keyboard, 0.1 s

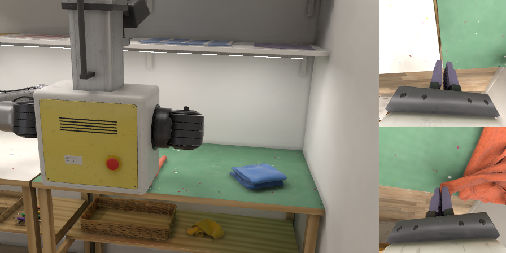R -350 610 1418, 0 100 0, 97 0 22, 3. L -594 517 1556, 0 100 0, 92 0 -40, 8. Base. Camera 1456, 1 29 96, 100 -3 0

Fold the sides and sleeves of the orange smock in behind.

R> d4 s7 q3 x3
